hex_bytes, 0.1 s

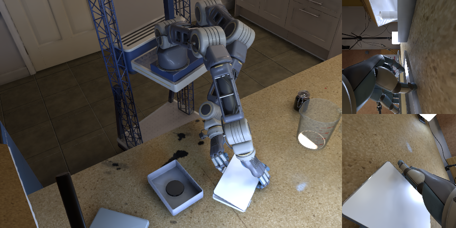R 206 900 640, -21 97 15, 79 26 -55, 0, tips 54 80 67, 19 78 88, 3 81 92, -12 81 88. L 127 879 663, 48 70 -52, 42 34 84, 30, tips 22 -2 104, 19 -53 105, 6 -37 62, -8 -28 56. Camera 909, -5 67 74, 100 8 0

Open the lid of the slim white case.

7F28647A47D77EB7F4FFF8008008008008008008008008008008008008347EE7BC7B27E67E7AD6800800800800800800800800800800800800
